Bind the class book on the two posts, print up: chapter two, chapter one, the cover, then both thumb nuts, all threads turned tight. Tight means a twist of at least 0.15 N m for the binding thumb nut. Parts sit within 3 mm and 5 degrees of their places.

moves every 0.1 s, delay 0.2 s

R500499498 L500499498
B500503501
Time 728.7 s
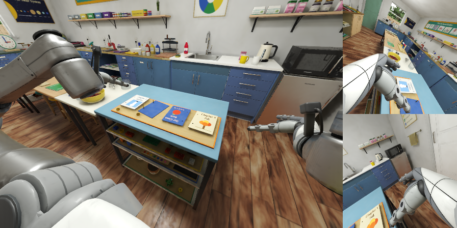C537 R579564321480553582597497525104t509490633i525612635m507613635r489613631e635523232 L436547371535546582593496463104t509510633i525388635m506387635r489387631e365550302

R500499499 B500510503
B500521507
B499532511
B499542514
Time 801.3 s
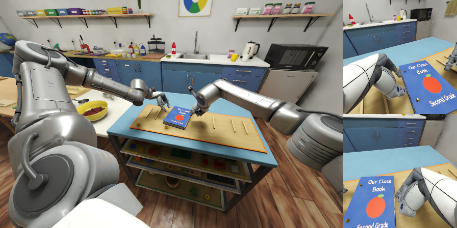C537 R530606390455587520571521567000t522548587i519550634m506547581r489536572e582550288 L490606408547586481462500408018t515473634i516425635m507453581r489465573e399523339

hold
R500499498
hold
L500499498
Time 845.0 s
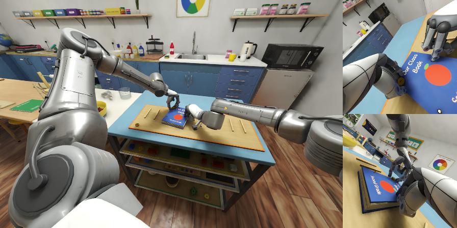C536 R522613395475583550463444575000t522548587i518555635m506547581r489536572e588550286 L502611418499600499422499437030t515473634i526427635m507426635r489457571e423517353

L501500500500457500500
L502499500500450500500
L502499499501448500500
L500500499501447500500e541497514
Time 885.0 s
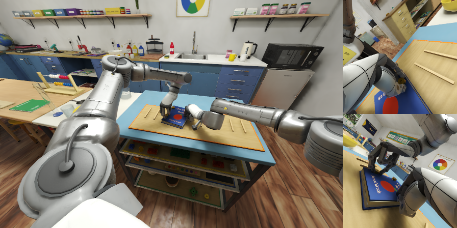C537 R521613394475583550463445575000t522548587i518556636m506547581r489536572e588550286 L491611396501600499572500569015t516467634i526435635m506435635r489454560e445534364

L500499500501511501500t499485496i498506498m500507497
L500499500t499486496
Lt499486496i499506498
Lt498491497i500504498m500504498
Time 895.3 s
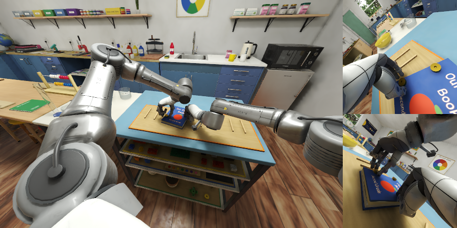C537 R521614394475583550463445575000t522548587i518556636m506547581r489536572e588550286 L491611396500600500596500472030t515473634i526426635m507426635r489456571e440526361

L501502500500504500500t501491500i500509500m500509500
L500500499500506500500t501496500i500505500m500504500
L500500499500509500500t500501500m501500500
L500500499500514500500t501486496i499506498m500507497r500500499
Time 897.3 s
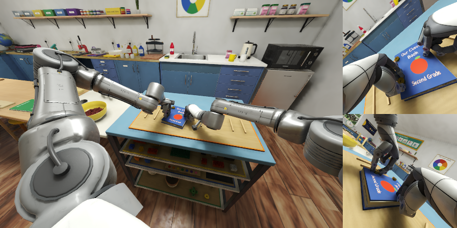C536 R522613395475583550463445575000t522548587i518556636m506547581r489536572e589550286 L491611396499600500456499410015t516465634i526435635m506434635r489454560e402527344

L500499500500500499500t503469487
Lt503468486
Lt503468486i498516494
L500499500500503500500t503468486
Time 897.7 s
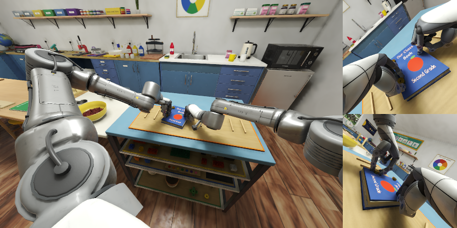C536 R522613395475583550463445575000t522548587i518556636m506547581r489536572e588550286 L491611396500600500451500413015t516465634i525434635m505434635r489454560e401527343

L500499500500517500500t502469486
L500500500500532500500t502469487
L499500500500538500500t502469487
L499499500500536500500t502470487e506490501
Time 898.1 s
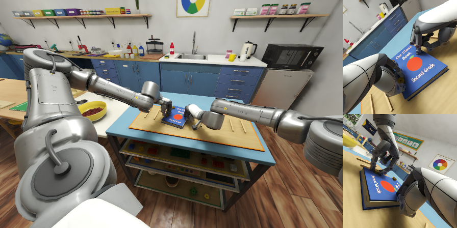C536 R522613395475583550463445575000t522548587i518556636m506547581r489536572e588550286 L491612396500600499437499422014t516465634i526435635m505434635r489454560e400527342

L500499500500533500500t502472489i497514495m501514494
L500499501500531500500t501472489i497515495e512496508
L501499500500522500500t501471489
L501499499499510500500t501472489i497515495
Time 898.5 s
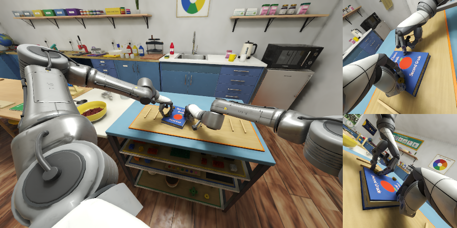C536 R522613395475583550463444575000t522548587i518556636m506547581r489536572e588550286 L491611396500600500407500462015t516465634i526434635m507434635r489454560e402524343

Lt501473489i497513495m499513494
Lt500477492i498511496m499511495
Lt501476491i498512496m499512495
Lt501475490m499513494
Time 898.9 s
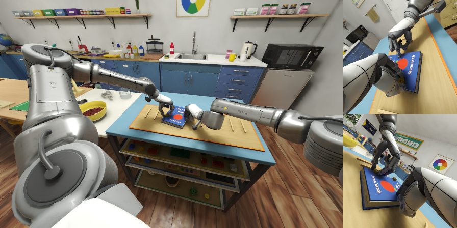C537 R522613394475583550463445575000t522548587i518556636m506547581r489536572e588550286 L491611396500600499403500476015t516465634i526435635m507434635r489454560e403524344

L500500499500505500500t501475490
L500500500500519500500t501474490i498513495e507509509
L500500500500532501500t501473489i497514495m500514494
L500500499500532500500t501472489
L501499499500519499500t501472489
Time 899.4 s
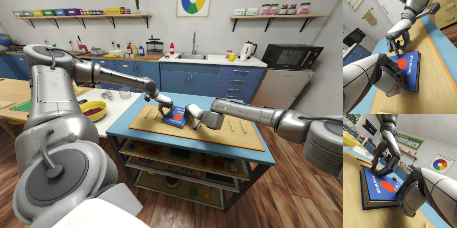C536 R522614395475583550463445575000t522548587i518557636m506547581r489536572e588550286 L491612397500600500400500493015t516465634i526434635m506434635r489454560e406527347

Lt501472489
Lt501472489
Lt501473489i498514495
Lt501473489
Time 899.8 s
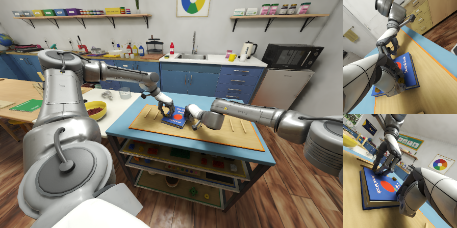C537 R522613394475583550463445575000t522548587i518556636m506547581r489536572e589550286 L491611396500600500401500517015t516465634i525434635m507434635r489454560e408528348

L500499499500502501500t501473490
L500500499500519501500t501473490i498513495
L500500500500538500500t500473490
L501499500499534500500t500474490m499513494
L501499499499516500500t500474490
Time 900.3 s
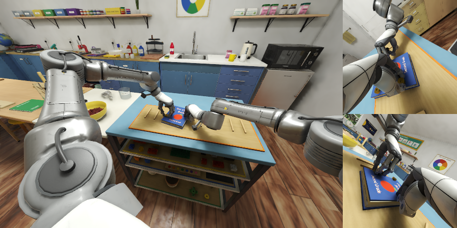C536 R522613394475583550463445575000t522548587i518556636m506547581r489536572e589550286 L491611396500600500404500527015t516465634i526435635m507434635r489454560e410529350

Lt500474490
Lt500474490
L500499499500502500500t500474490
L500499499500519500500t500474490
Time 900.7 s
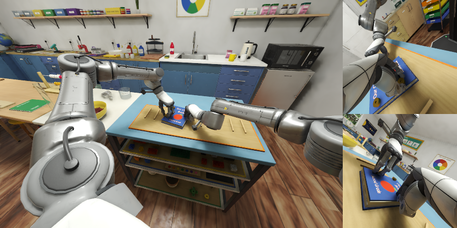C537 R522613394475583550463445575000t522548587i518556636m506547581r489536572e589550286 L491611396500600500416501554015t516465634i526435635m506434635r489454560e416532354

L501500500500539501500t500474490
L501499500500534501500t500473489
L501499499500516500500t500473489
L500499499500504500500t500473489
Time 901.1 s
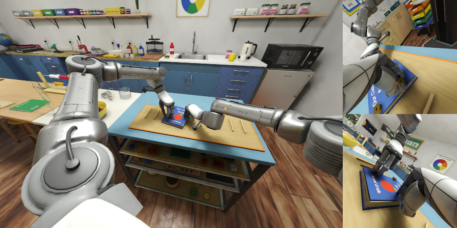C537 R522613394475583550463445575000t522548587i518556636m506547581r489536572e588550286 L491612396500600500439500580015t516466634i526435635m506435635r489454560e424535359

L500499499t500472489m500513494
L500499499500502501500t500472489i497514495
L501499499500519500500t500472489e519502507
L501499499500539500500t500472489
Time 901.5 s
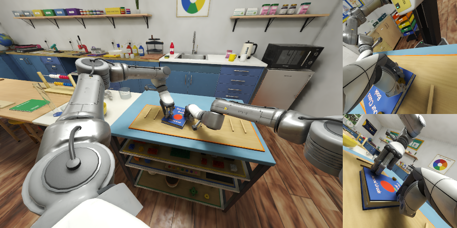C537 R522613394475583550463445575000t522548587i518556636m506547581r489536572e588550286 L491612396500600500445500584015t516465634i526435635m506434635r489454560e425536359

L501499499500535500500t500472489i498514495
L501499499t500472489
L500499499500504501500t500472489
Lt500473489
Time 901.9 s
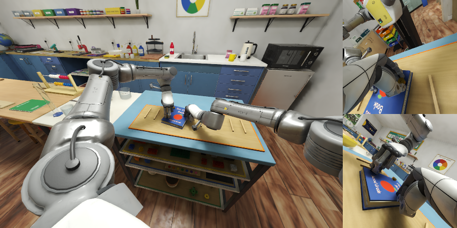C537 R521614394475583550463445575000t522548587i518556636m506547581r489536572e588550286 L491612396501600500482501598015t516465634i525434635m506434635r489454560e433538362

Lt500473489
Lt499473489
Lt499473489
Lt499473489
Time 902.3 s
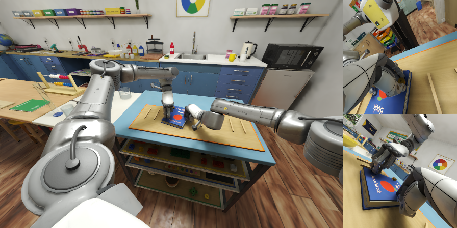C537 R521614394475583550463445575000t522548587i518556636m506547581r489536572e588550286 L491612396500600499483500598015t516465634i525434635m506434635r489454560e434538362

L500499498t499473489
Lt499472489
Lt499472489
Lt499472489
Lt499472489
L500499499500509500500t499472489
L500499499500530500500t499472489e521503505
L501499499500539500500t499472489
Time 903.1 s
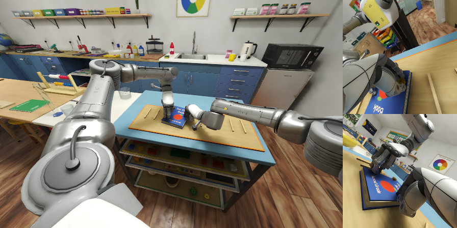C537 R521614394475583550463445575000t522548587i518556636m506547581r489536572e588550286 L491612396500600500483500598015t516466634i525435635m506435635r489454560e434538362

L501498499500526500500t499472489
Lt499472489
Lt499472489
Lt499472489
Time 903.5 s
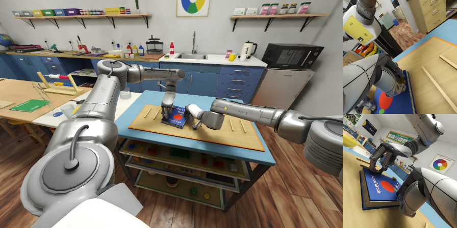C537 R521613394475583550463445575000t522548587i518556636m506547581r489536572e588550286 L491611396500600500523500597015t516466634i525435635m506435635r489454560e440538364

L500499498500509500500t499472489i498513495
L500499498500530500500t499472489e514500503
L500499499500540500500t499472489m500512494
L501498499500527501500t499472489
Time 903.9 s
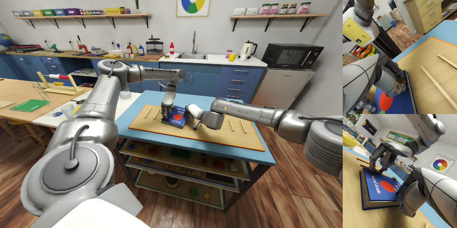C537 R521613394475583550463445575000t522548587i518556636m506547581r489536572e588550286 L491611396501600500532500595015t516466634i526435635m506435635r489454560e442538364

Lt498472489
Lt498472489
Lt498472489m500513494
L500499498500509500500t498472489
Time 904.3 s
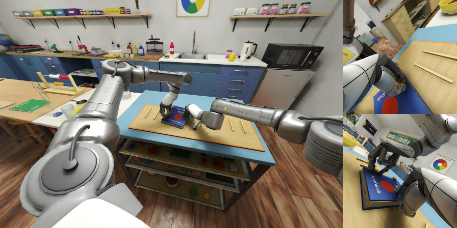C537 R521613394475583550463445575000t522548587i518556636m506547581r489536572e588550286 L491611396500600499560501580015t516466634i526435635m506435635r489454560e444538365

L500499498500530500500t498472489
L500499498500540500500t498472489
L500498498500527500500t498472489
L500498498500510500500t498472489
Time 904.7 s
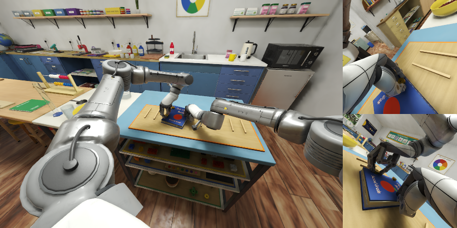C537 R521613394475583550463445575000t522548587i518556636m506547581r489536572e588550286 L491611396500600499578500562015t516466634i526435635m506435635r489454560e444539365

Lt498472489
Lt498472489
Lt498483494i498508497m500508496
L500498499500499500500t500497499i500501499m500501499
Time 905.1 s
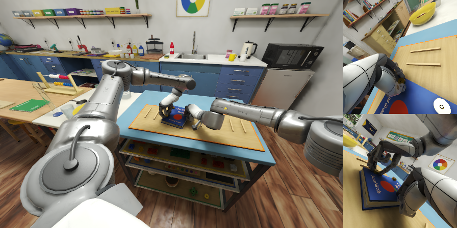C537 R521613394475583550463445575000t522548587i518556636m506547581r489536572e588550286 L491611396500600499587500550015t516466634i526435635m506435635r489454560e443539364

L500497499500498500500t500501500i500499500m500499500
L500497499500498500500
L500498499500495500500m500499500
L500498499500489500500t500500499i500499500m500499500e504498500
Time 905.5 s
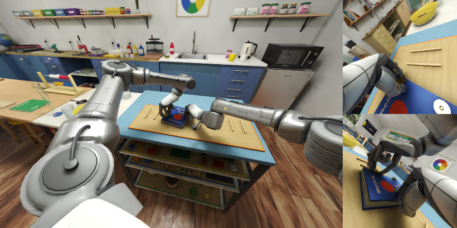C537 R521613394475583550463445575000t522548587i518556636m506547581r489536572e588550286 L491611396500600499586501552018t516468634i526433635m506434635r489454560e444539365

L500499499500478500500t500503500i500496500m500496500
L500499499501463500500t499505500i500494500m500494500r500502504
L500499499500452500500t499504500m501495500r500503507
L499499500500447500500t500501500r500503507e489500498
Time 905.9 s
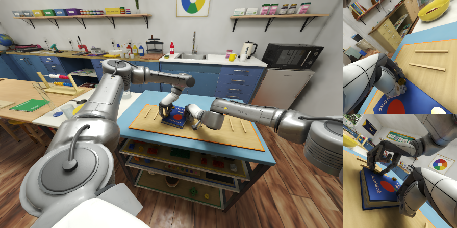C537 R521613394475583550463444575000t522548587i518556636m506547581r489536572e588550286 L491611396500600500571500571023t515470634i526431635m506431635r489454560e444538365

L499500500500446500500r500501506
L500499500500447500500r500500504e475496493
L500499499500447499500r500499503
L499499499500446499500e463491487
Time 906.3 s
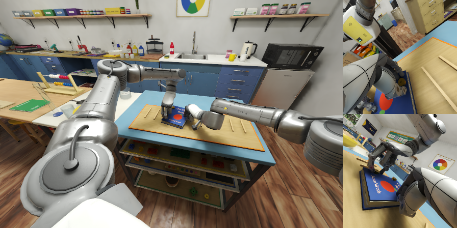C537 R521613394475583550463445575000t522548587i518556636m506547581r489536572e588550286 L491611396499600500503500600029t515472634i526427635m507427635r489457569e436538363

L499499499500454499500r500500501
L500499500500474499500
hold
hold
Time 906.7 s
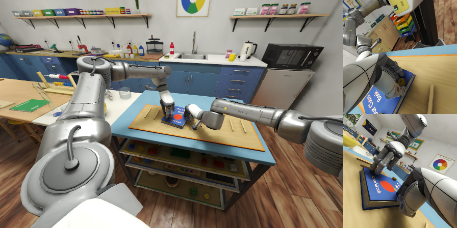C537 R522613394475583550463445575000t522548587i518556636m506547581r489536572e589550286 L491611396499600500438500579029t515472634i526427635m507427635r489457571e423534358

hold
hold
L499500499m500501500
L499501499t501496500i500504500m500504500
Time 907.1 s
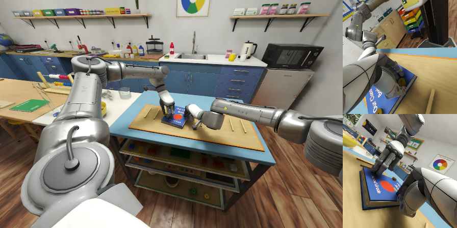C537 R521613394475583550463445575000t522548587i518556636m506547581r489536572e588550286 L491611396500600499437500577029t515472634i526427635m507427635r489457571e423534358

Lt501493500i500507500m500504500
L500500500500501500500t501496500i500504500m500505500
Lt500497500i499505500m500505500
L500500499500501500500t500495499i499503499m500503499
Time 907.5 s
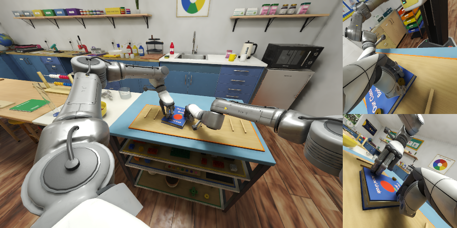C537 R522613394475583550463445575000t522548587i518556636m506547581r489536572e588550286 L490611396500600500437500577020t516468634i526432635m507430635r489457571e423534358

L500500499500502500500t502481494i498509497m499508496r500500497
L500500500500503500500t503471488i498513495m499513493
L500499500500504500500t503472489m499512494r500500497
L501499499500508500500t502473490i498514496m500513495r500500497
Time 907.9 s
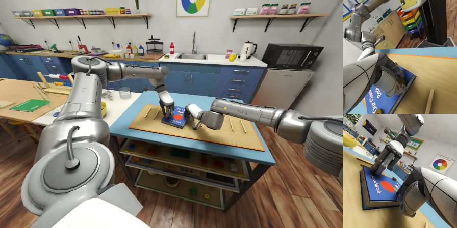C537 R522613394475583550463445575000t522548587i518556636m506547581r489536572e588550286 L490611396500600499439500579016t516466634i525434635m506432635r489457570e423535358

L501499499500524500500t502474490r500500497
L501499499500538500500t502472488i497514495m500514494r500500497e533507513
L501499499500529501500t503469487i497515494m500516493r500499497
L502499499500513501500t503467485i497516493m500517492r500499497
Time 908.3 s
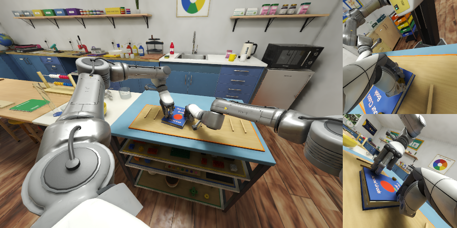C537 R522613394475583550463445575000t522548587i518556636m506547581r489536572e589550286 L490611396501600499459501591015t516465634i526435635m506432635r489457566e430536361

Lt503467485r500499497
Lt503467485m500516492
L501499499500502500500t503468486m500516493r500499498
L501499499500508500500t502468486
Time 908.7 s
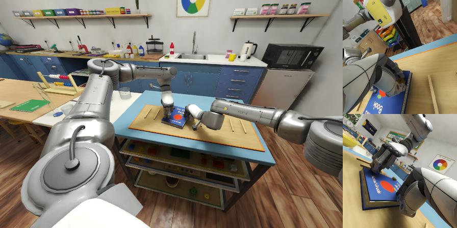C537 R522614394475583550463445575000t522548587i518556636m506547581r489536572e588550286 L490611396500600499477501597015t516465634i525435635m506433635r489455562e433537362

L501499499500514500500t502469486i498516494m499515493r500498499
L501499499500516500500t502469487
L501499498500517500500t502470487i498516494
L501499498500517500500t501470487m501513494
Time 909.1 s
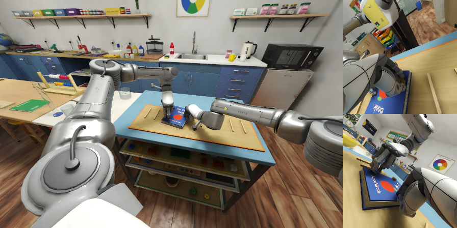C537 R521614394475583550463445575000t522548587i518556636m506547581r489536572e588550286 L490611397500600499489501599015t516464634i525434635m506433635r489454560e436538363

L501499499500517500500t501470487
L501499498500511500500t501471488
Lt501471488
Lt501471488
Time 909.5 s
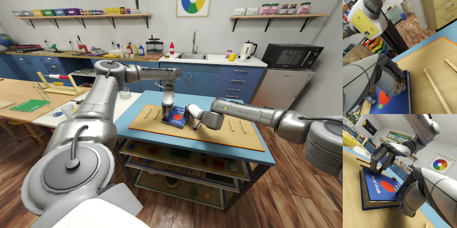C537 R521614394475583550463445575000t522548587i518556636m506547581r489536572e588550286 L491611397500600499511501599015t516465634i525434635m506434635r489453560e439539364

Lt501471488i498515494
L500499498500505500500t500471488
L500499499501524500500t500471488e514500503
L501499499501541500500t500471488
